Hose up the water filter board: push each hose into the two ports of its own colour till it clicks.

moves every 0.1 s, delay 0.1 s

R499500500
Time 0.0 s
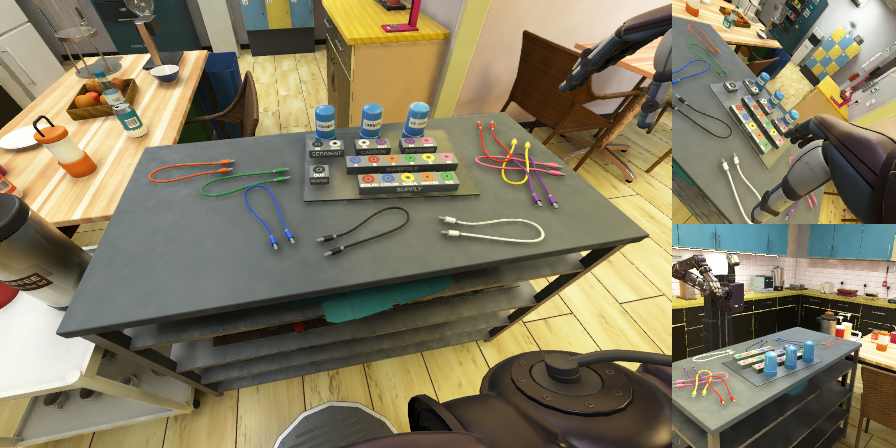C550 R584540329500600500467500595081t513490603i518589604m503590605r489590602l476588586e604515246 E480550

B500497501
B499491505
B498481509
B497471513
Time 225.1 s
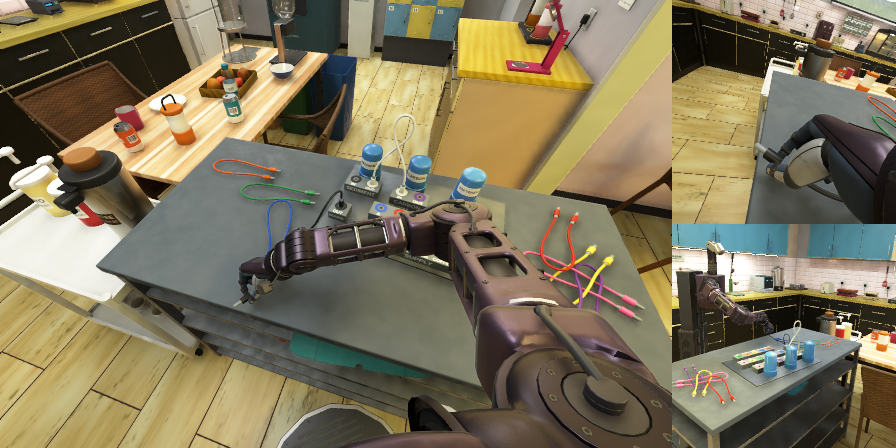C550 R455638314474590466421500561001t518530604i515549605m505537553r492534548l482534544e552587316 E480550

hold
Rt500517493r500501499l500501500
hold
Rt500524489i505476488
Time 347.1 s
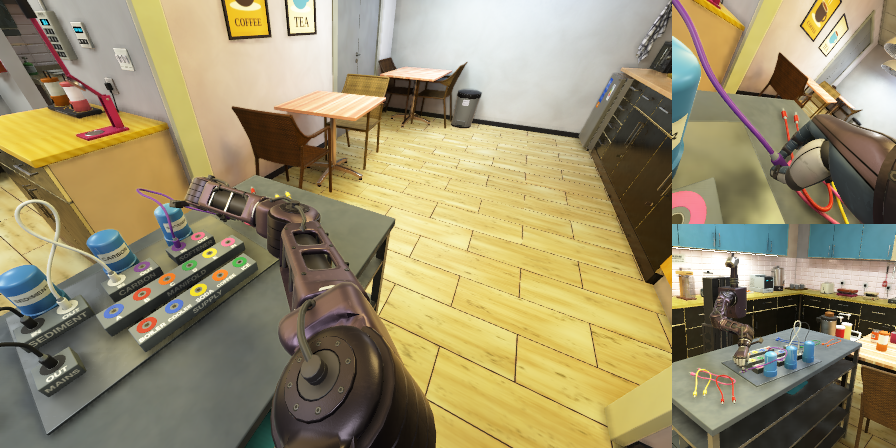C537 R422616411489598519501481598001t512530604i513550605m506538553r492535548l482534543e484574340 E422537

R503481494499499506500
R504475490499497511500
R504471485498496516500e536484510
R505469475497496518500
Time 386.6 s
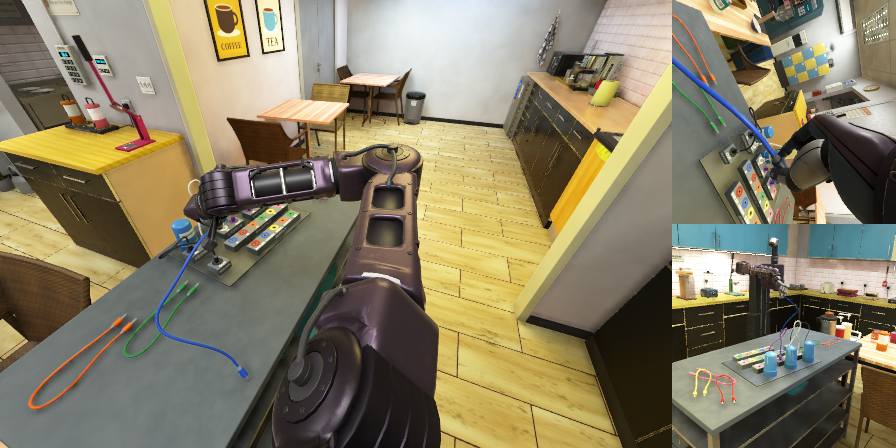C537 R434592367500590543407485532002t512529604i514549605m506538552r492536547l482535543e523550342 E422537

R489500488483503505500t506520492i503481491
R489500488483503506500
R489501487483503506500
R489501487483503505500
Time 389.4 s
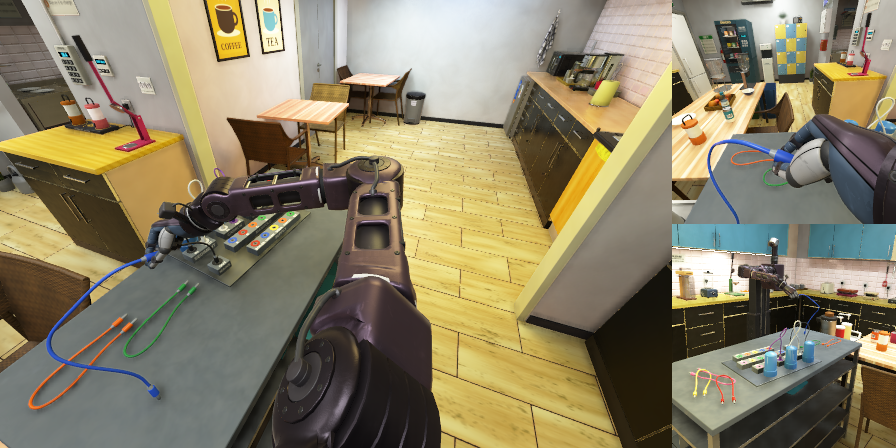C537 R414594342455573449424500565000t513535603i515543604m506538552r492536547l482535543e518555344 E422537

hold
B500499500
B499496502
B498489505
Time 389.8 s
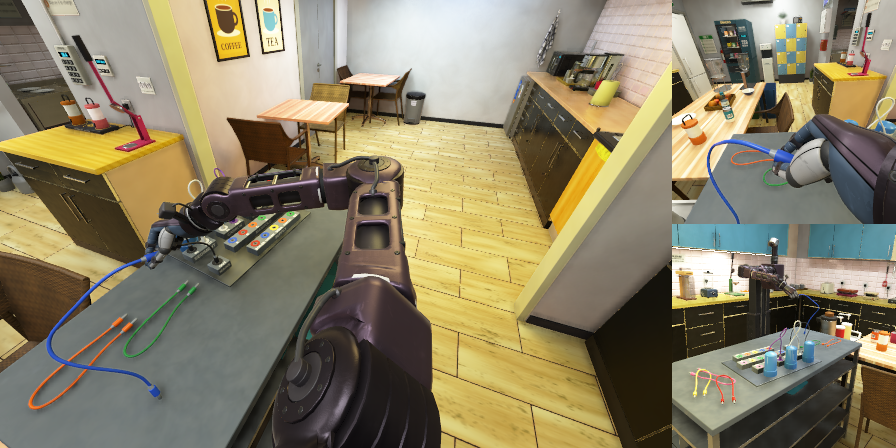C537 R414594342455573449424500565000t513535603i515543604m506538552r492536547l482535543e518555344 E422537

R500500500 B497480509
Rt503512495 B496471513
B494464516
B493458519
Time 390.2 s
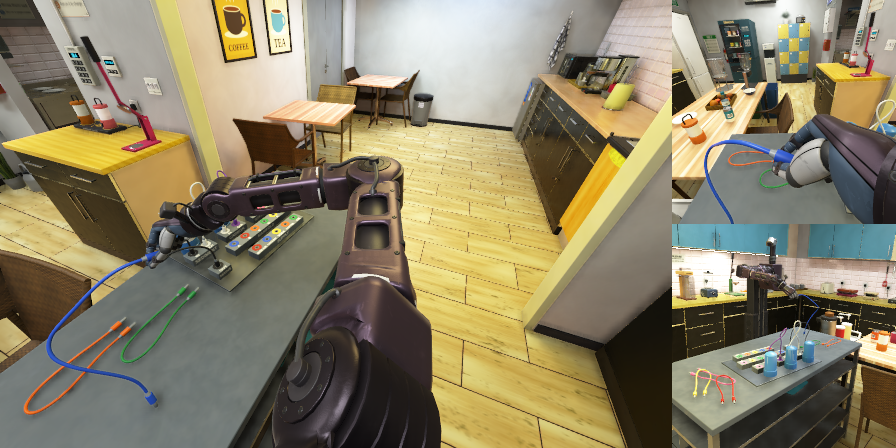C537 R414594343455573449424500566000t513535603i515543604m506538552r492536547l482535543e518556343 E422537

B493453522
B492448524
B492446524
Rt503512496 B492445525
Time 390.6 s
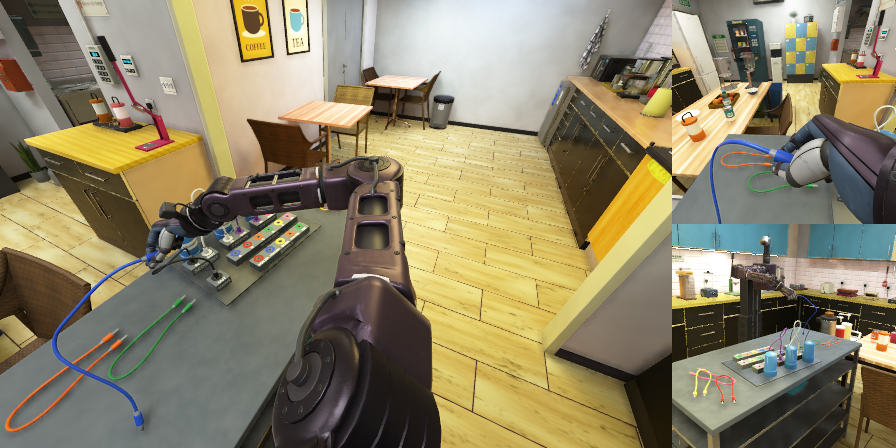C537 R414594342455573449424500565000t513535603i515543604m506538552r492536547l482535543e518556341 E422537

B492446525
B492448524
Ri501489495 B492451522
B493455520
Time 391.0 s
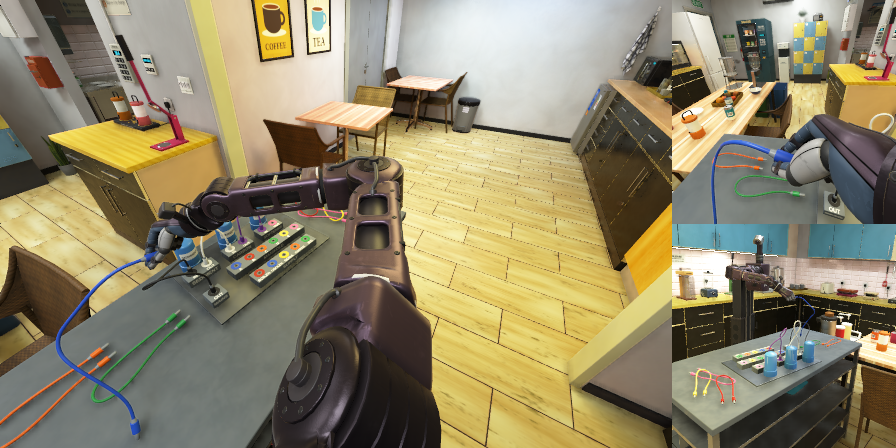C537 R414594342455573449424500565000t513535604i515543604m506538552r492536547l482535543e518556344 E422537

Rt503513495 B494462518
B495469515
B496476511
B498484507
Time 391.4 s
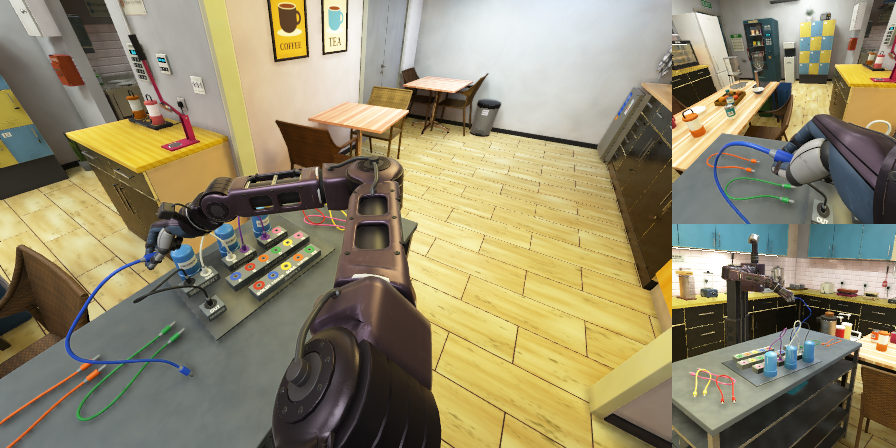C537 R414594341455573449424500565000t513535604i514543604m506538552r492536547l482535543e518555343 E422537

B499493503
B498496502
B495490505
B492480510
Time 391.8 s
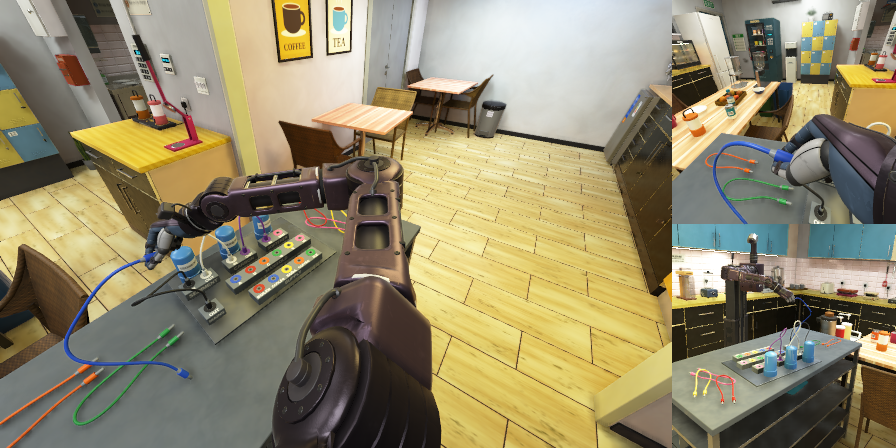C537 R414594342455573449424500565000t513535604i514543604m506538552r492536547l482535543e518556344 E422537

B488472514
B485464517
B482457520
B481452522
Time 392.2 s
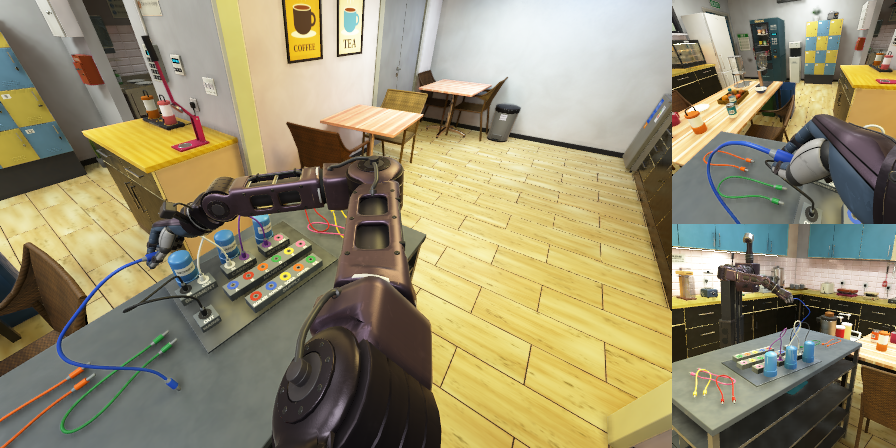C537 R414594342455573449424500566000t513535604i514543604m506538552r492536547l482535543e518556342 E422537

B479449525
B479447526
B478446526
B478447525
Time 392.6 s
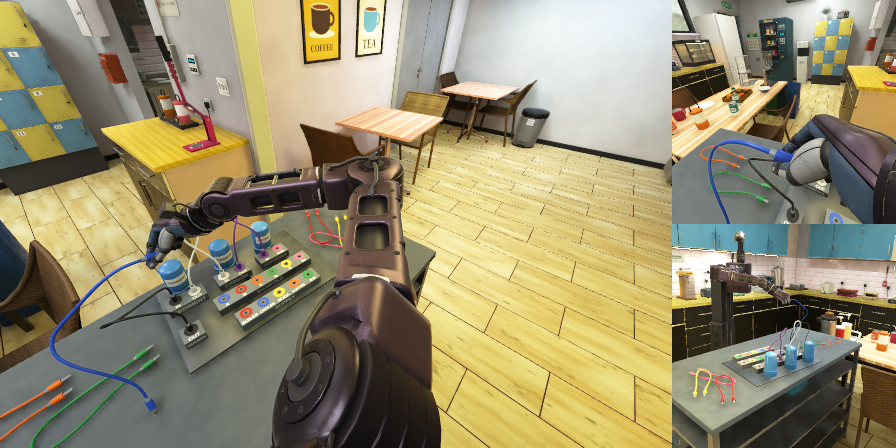C537 R414594342455573449424500565000t513535604i514543604m506538552r492536547l482535543e517556341 E422537

B479449525
B481453522
B483458520
B486464517
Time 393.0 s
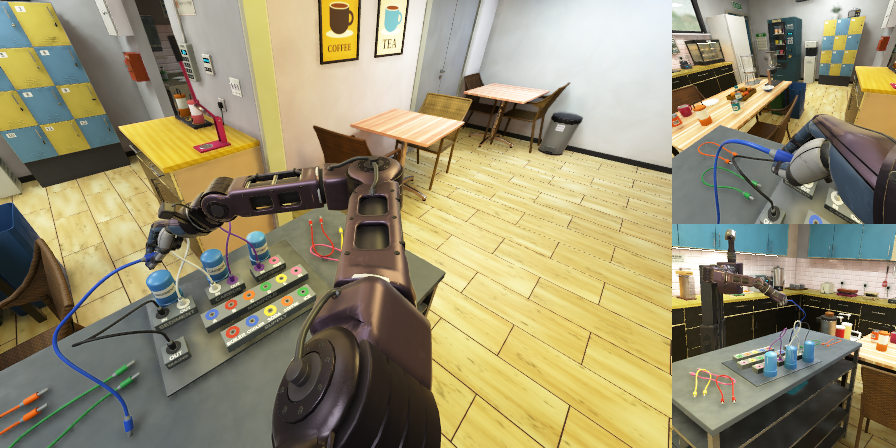C537 R414594342455573449424500565000t513535604i514543604m506538552r492536547l482535543e517556341 E422537

B489472514
B492481509
B495490505
hold
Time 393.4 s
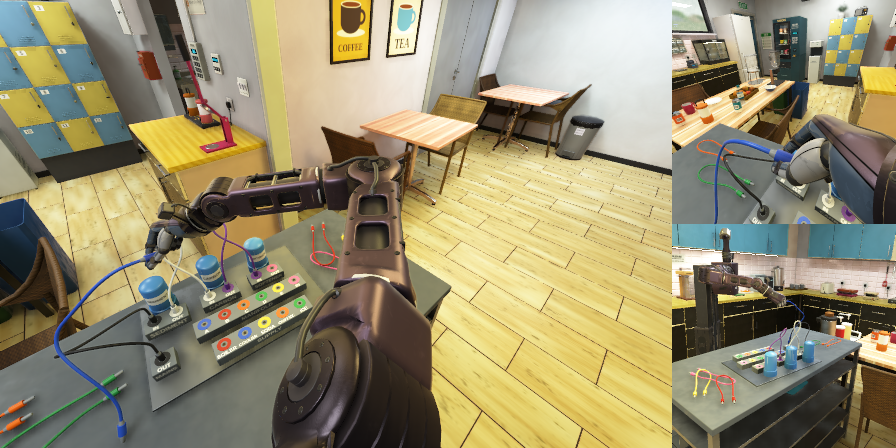C537 R413594341455573449424500565000t513535604i514543604m506538552r492536547l482535543e517555342 E422537

hold
hold
hold
hold
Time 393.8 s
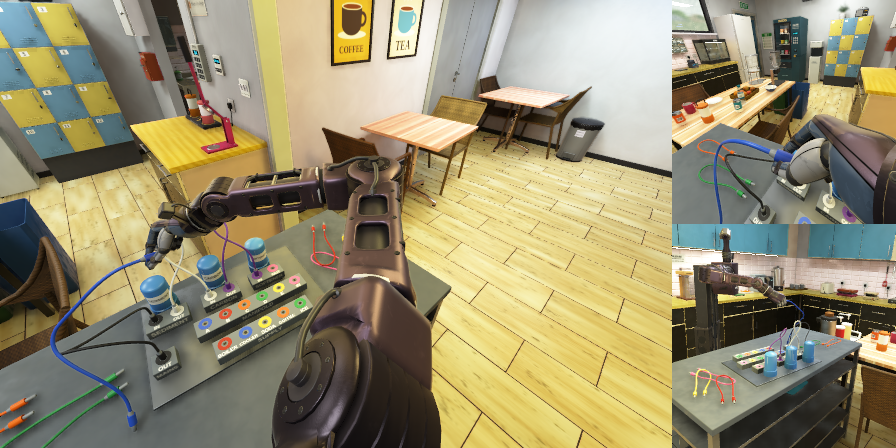C537 R414594342455573449424500565000t513535604i514543604m506538552r492536547l482535543e518556344 E422537

hold
hold
hold
hold
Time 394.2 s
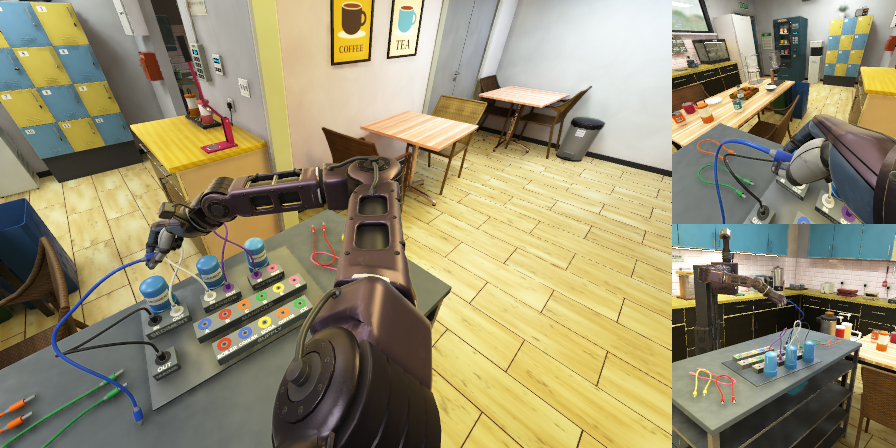C537 R414594342455573449424500565000t513535604i514543604m506538552r492536547l482535543e518556344 E422537

hold
hold
hold
hold
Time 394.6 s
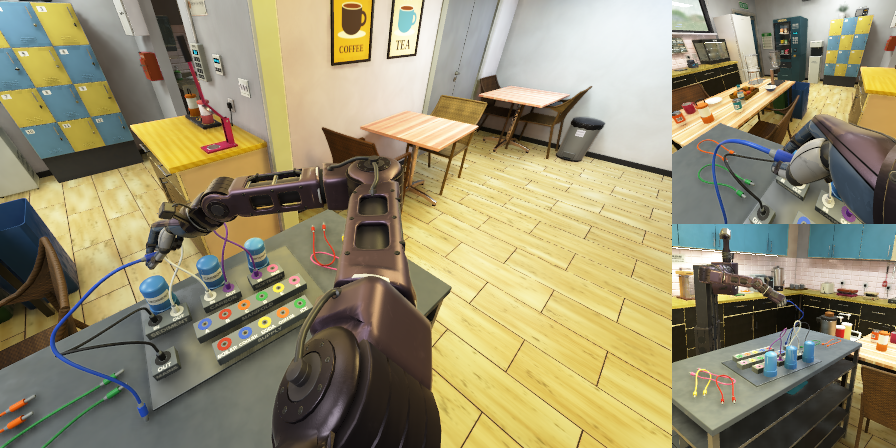C537 R414594342455573449424500565000t513535604i514543604m506538552r492536547l482535543e518556344 E422537

hold
R500509498t504516493i503486493
R501519499499500501500
R501529499498500502500i503485493
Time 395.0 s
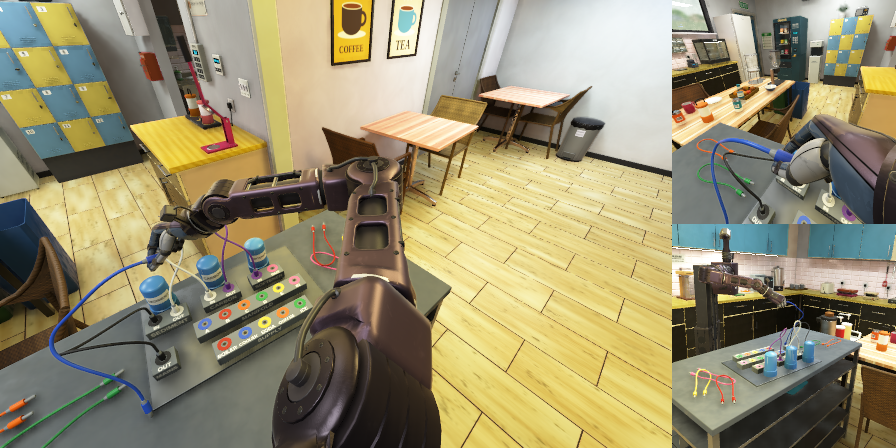C537 R414597342455573449424500565000t513535604i514543604m506538552r492536547l482535543e518556344 E422537

R500534499498500502500
R500536499
R500537500499500500500
R500539502t504517493
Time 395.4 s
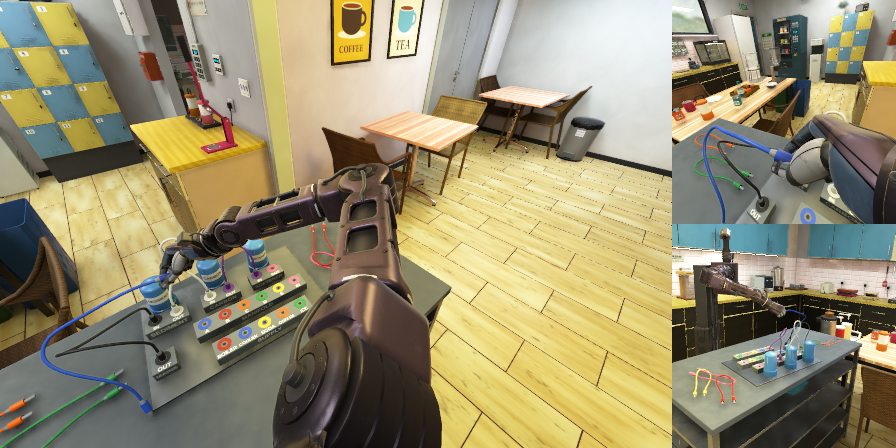C537 R414613342454571446424500565000t513535604i514543604m506538552r492536547l482535543e515560344 E422537

R501540505
R502538512t503518492i503484492
R503533519t504520490i504482490
R503533520t505524487i505478487
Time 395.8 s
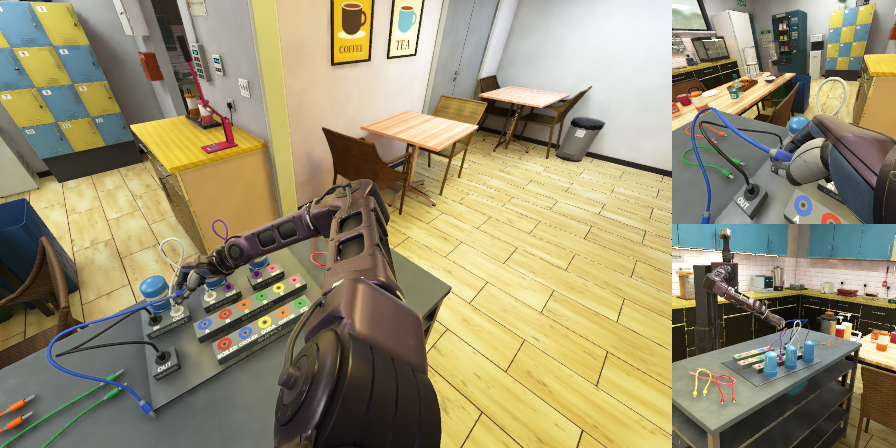C537 R415627346454571446424501565000t513535604i514543604m506538552r492536547l482535543e512566344 E422537

R502539516t504518492i503484492
R502541511t504518491i504483491
R501537506t504521490i504481489
R501528502t505524488i505478487
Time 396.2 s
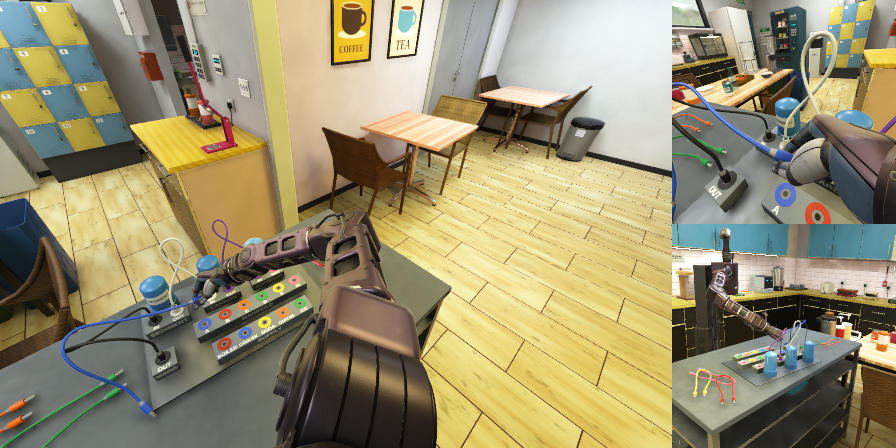C537 R416645353454570446424501565000t513535603i514542604m506538552r492536547l482535543e509584340 E422537

R500520500
R500511499t504521489i504481489
Rt503514494i502488494
Rt503509497i501492497
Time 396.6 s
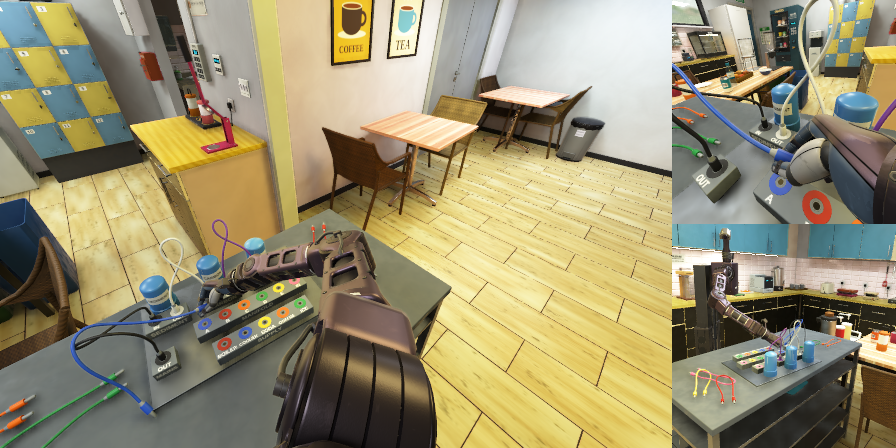C537 R416651354454571446424500565000t513535603i514542604m506538552r492536547l482535543e507589339 E422537

R500499499
Ri500490496
Rt503510496i502490496
hold
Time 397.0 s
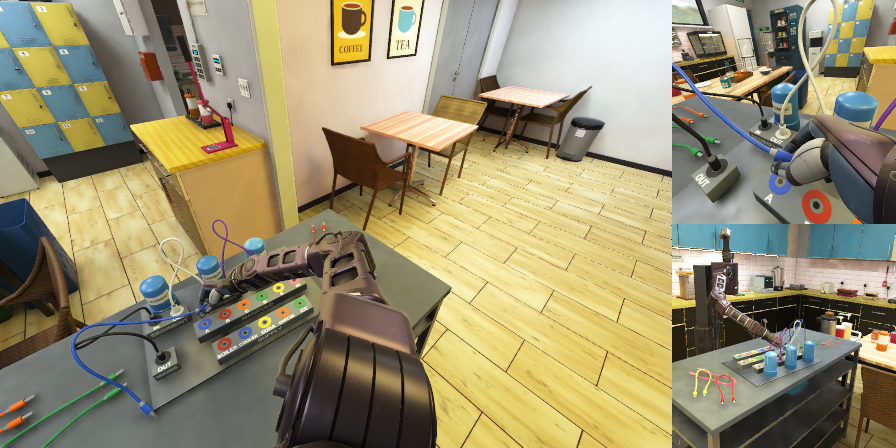C537 R416651354454571446424500565000t514535604i516543604m506538552r492536547l482535543e507589338 E422537

Rt502511496
hold
R501498498
R507494495
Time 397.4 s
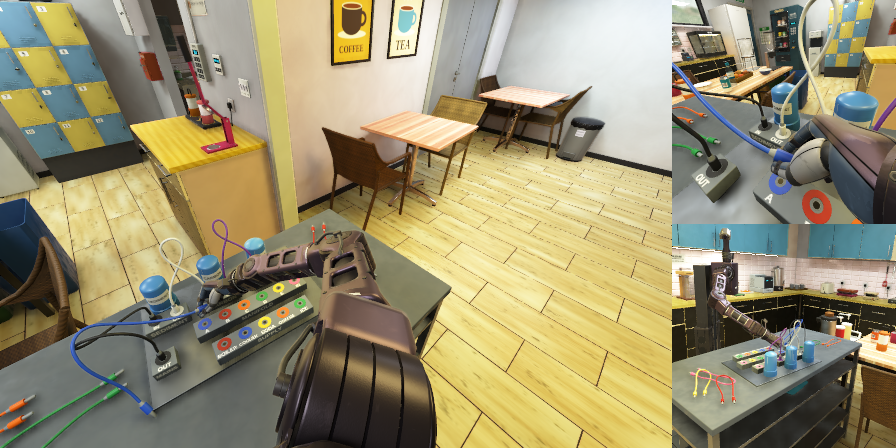C537 R416651353454571446424500565000t514535604i516543604m506538552r492536547l482535543e508589339 E422537

R514489490e518490503
R521487482e526485503
R526487475t503512496i501489495e529482503
R526490471t503515494i501486493e529482501
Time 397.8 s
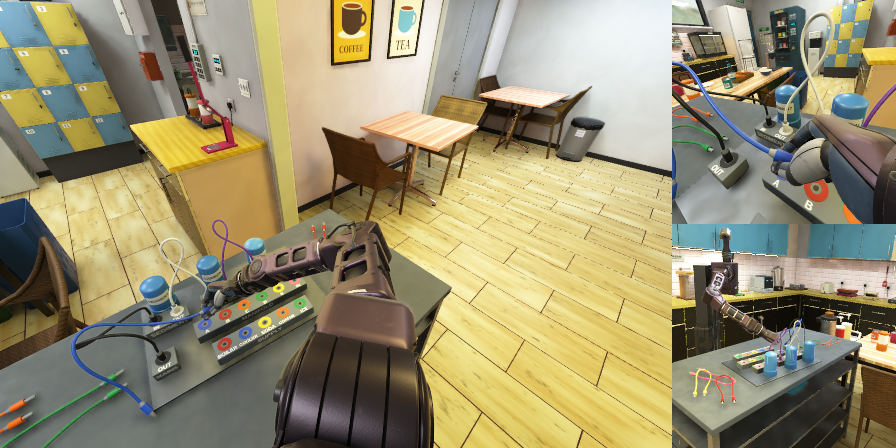C537 R423647348454571447424500566000t514535604i516543604m506538552r492536547l482535543e514585340 E422537

R525494469500499500500t503517492i501483491
R525498468501498499500t503519491i501481489
R525502468503496497500t504522489i502479488
R525507469505495496500t505524487i504477486
